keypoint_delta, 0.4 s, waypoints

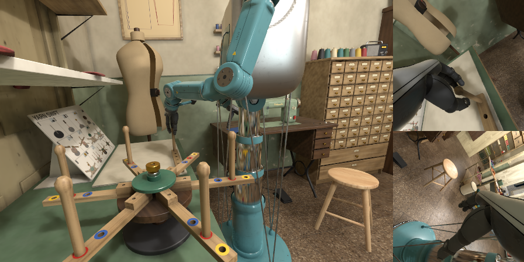R 238 250 1102, -3 96 -28, 100 4 3, 96, tips 15 -12 123, 21 106 124, 4 106 125. L -125 206 865, 0 100 0, 45 0 -89, 28, tips 15 -25 124, 24 -69 125, 6 -69 125. Base. Camera 329, -1 24 97, 100 5 0

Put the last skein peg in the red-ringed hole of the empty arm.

R500500500t500500500 L501548500495501510505501490t500495500i500505500m500507500 B500500500
